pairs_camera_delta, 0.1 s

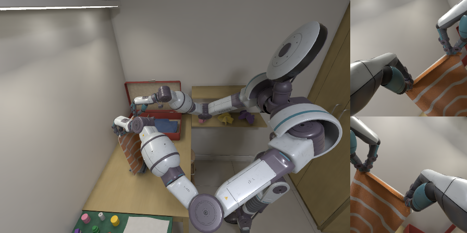R -271 -18 1117, -46 72 51, -89 -40 -24, 0, tips 19 49 153, 30 57 153, 6 64 155. L -319 93 961, -39 60 70, 79 61 -8, 0, tips 21 -49 153, 31 -60 154, 6 -63 154. Base. Camera 1056, -6 -83 -56

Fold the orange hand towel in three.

R: position x=-19 y=-9 z=-1 rotation rx=+0.2 ry=-0.5 rz=+1.6 thumb thumb_x=+6 thumb_y=+27 thumb_z=-12 index index_x=-1 index_y=-15 index_z=-7 middle middle_x=+1 middle_y=-10 middle_z=-5 | L: position x=-19 y=-8 z=-3 rotation rx=+0.6 ry=-1.0 rz=+1.4 thumb thumb_x=+4 thumb_y=-28 thumb_z=-12 index index_x=-2 index_y=+16 index_z=-7 middle middle_x=+1 middle_y=+9 middle_z=-4 | base forward=+0 left=+0 turn_left=+0.0
